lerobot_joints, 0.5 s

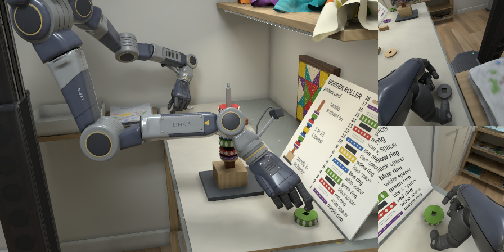R joints 20 25 -12 67 -24 -55 84, 612 -381 57, 45 12 -88, 26 -97 0, 40, tips 15 9 116, 15 84 117, 6 43 74, -10 40 66, -21 39 59. L joints 49 57 -62 20 77 -106 -107, 383 412 37, -47 -4 -88, -9 100 0, 31, tips 16 -14 109, 16 -78 109, 7 -43 74, -10 -40 66, -21 -39 59. Torso joints 648. Base. Camera 290 -1111 544, 10 93 -35, 99 -13 -5
{"right_j1.pos": 20.5, "right_j2.pos": 24.5, "right_j3.pos": -11.6, "right_j4.pos": 67.3, "right_j5.pos": -23.8, "right_j6.pos": -54.8, "right_j7.pos": 83.6, "right_grip.pos": 41, "right_thumb_x.pos": 15.0, "right_thumb_y.pos": 8.8, "right_thumb_z.pos": 115.5, "right_index_x.pos": 15.1, "right_index_y.pos": 83.9, "right_index_z.pos": 116.7, "right_middle_x.pos": 6.2, "right_middle_y.pos": 43.4, "right_middle_z.pos": 74.3, "right_ring_x.pos": -9.5, "right_ring_y.pos": 40.3, "right_ring_z.pos": 65.8, "right_little_x.pos": -21.2, "right_little_y.pos": 39.3, "right_little_z.pos": 59.4, "left_j1.pos": 49.0, "left_j2.pos": 56.8, "left_j3.pos": -61.7, "left_j4.pos": 20.1, "left_j5.pos": 76.6, "left_j6.pos": -106.5, "left_j7.pos": -106.8, "left_grip.pos": 33, "left_thumb_x.pos": 15.8, "left_thumb_y.pos": -14.3, "left_thumb_z.pos": 108.9, "left_index_x.pos": 15.7, "left_index_y.pos": -78.4, "left_index_z.pos": 108.8, "left_middle_x.pos": 6.5, "left_middle_y.pos": -43.2, "left_middle_z.pos": 73.8, "left_ring_x.pos": -10.0, "left_ring_y.pos": -40.3, "left_ring_z.pos": 66.1, "left_little_x.pos": -21.0, "left_little_y.pos": -39.4, "left_little_z.pos": 59.2, "t1.pos": 648.0, "forward.pos": 0.0, "left.pos": 0.0, "turn_left.pos": 0.0}

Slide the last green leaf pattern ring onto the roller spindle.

{"right_j1.pos": 20.5, "right_j2.pos": 24.5, "right_j3.pos": -11.6, "right_j4.pos": 67.4, "right_j5.pos": -23.8, "right_j6.pos": -54.9, "right_j7.pos": 83.5, "right_grip.pos": 42, "right_thumb_x.pos": 14.9, "right_thumb_y.pos": 8.9, "right_thumb_z.pos": 115.5, "right_index_x.pos": 15.1, "right_index_y.pos": 83.9, "right_index_z.pos": 116.7, "right_middle_x.pos": 6.3, "right_middle_y.pos": 43.4, "right_middle_z.pos": 74.4, "right_ring_x.pos": -9.6, "right_ring_y.pos": 40.5, "right_ring_z.pos": 65.5, "right_little_x.pos": -21.2, "right_little_y.pos": 39.8, "right_little_z.pos": 58.7, "left_j1.pos": 47.6, "left_j2.pos": 55.6, "left_j3.pos": -65.9, "left_j4.pos": 16.5, "left_j5.pos": 80.0, "left_j6.pos": -103.0, "left_j7.pos": -109.5, "left_grip.pos": 28, "left_thumb_x.pos": 15.9, "left_thumb_y.pos": -17.2, "left_thumb_z.pos": 106.3, "left_index_x.pos": 16.4, "left_index_y.pos": -75.6, "left_index_z.pos": 106.9, "left_middle_x.pos": 6.5, "left_middle_y.pos": -43.2, "left_middle_z.pos": 74.0, "left_ring_x.pos": -9.9, "left_ring_y.pos": -40.1, "left_ring_z.pos": 66.2, "left_little_x.pos": -21.2, "left_little_y.pos": -39.2, "left_little_z.pos": 59.7, "t1.pos": 647.4, "forward.pos": 0.0, "left.pos": 0.0, "turn_left.pos": 0.0}
